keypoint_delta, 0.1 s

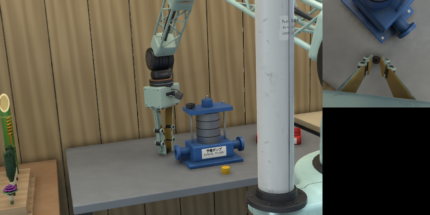R -16 508 1623, 0 100 0, -63 0 -78, 28. Camera 536, -1 21 98, 100 6 0

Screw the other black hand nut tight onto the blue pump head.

R500489500494500492506500508
